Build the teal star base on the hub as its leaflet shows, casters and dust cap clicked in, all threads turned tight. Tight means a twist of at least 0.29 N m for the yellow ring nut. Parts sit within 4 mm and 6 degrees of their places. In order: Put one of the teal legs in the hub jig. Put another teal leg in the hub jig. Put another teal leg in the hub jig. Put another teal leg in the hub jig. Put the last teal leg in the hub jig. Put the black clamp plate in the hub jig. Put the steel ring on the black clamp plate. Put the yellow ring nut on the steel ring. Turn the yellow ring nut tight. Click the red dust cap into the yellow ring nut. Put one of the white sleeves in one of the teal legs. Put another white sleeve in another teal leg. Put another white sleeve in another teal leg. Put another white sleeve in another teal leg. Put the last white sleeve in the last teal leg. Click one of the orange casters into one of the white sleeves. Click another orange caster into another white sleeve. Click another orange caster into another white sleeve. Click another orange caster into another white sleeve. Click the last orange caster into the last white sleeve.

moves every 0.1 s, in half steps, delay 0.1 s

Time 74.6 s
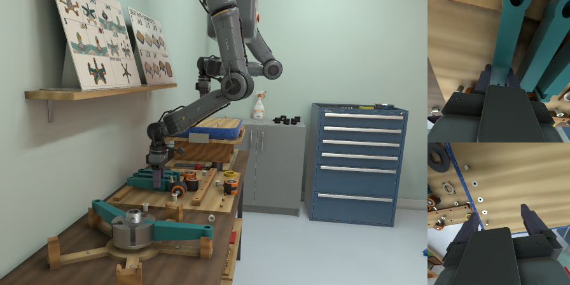C511 R489542709500600500515500599094e572491698 L449609585500600500515500599034e521508555

L497468497500502500500
L490444479498514501500
L482430455498528501500
L476434426500544500500
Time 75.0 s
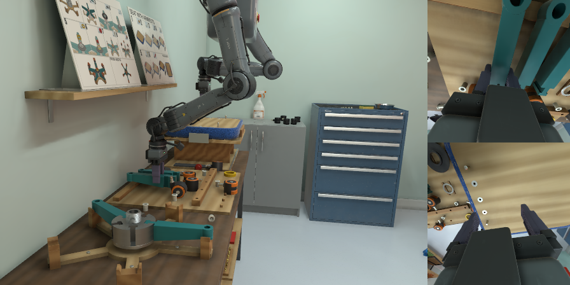C511 R489542709500600500515500599094e572491698 L448602583500600500520500598034e523508552

L475446406502558499500
L480458393500564500500
L487466387500566500500
L496474385500568500500
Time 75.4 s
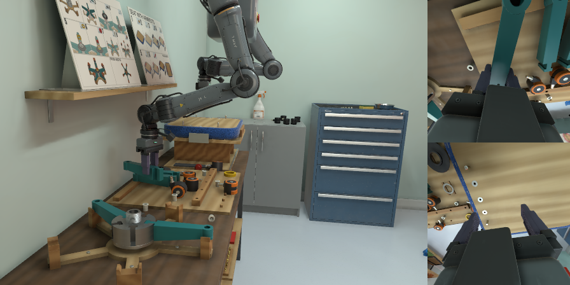C511 R489542709500600500515500599094e572491698 L443590563500600500557500582034e527506551

L499480385500570500500
L506484381500568500500
L512486382500568500500e475504471
L522490384500568500500e482496445
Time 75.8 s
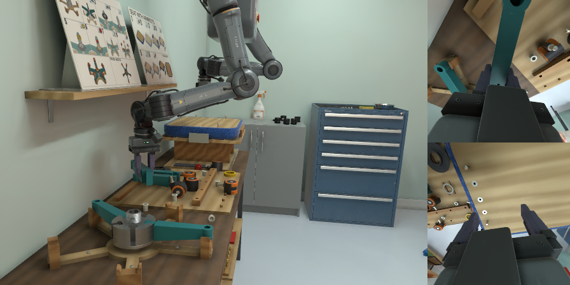C511 R489542709500600500515500599094e572491698 L444585537500600500591500542034e524507552

L527494384500566500500e494486419
L532498386500564500500e505472404
L535504391500560500500e515462403
L539510401500554500500e518460416
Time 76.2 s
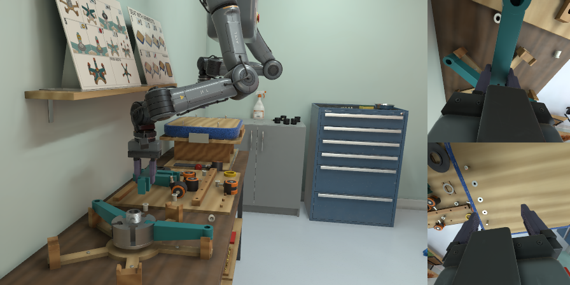C511 R489542709500600500515500599094e572491698 L450584512500600500600500491034e522504535

L538516418500546500500
L525520447500530500500
L513522473498514501500
L505514490498506501500
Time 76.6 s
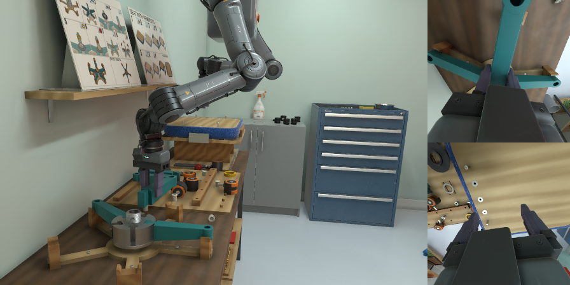C511 R489542708500600500515500599094e572491698 L458588494500600501591500459034e526497521

hold
hold
hold
L500508500502500499500
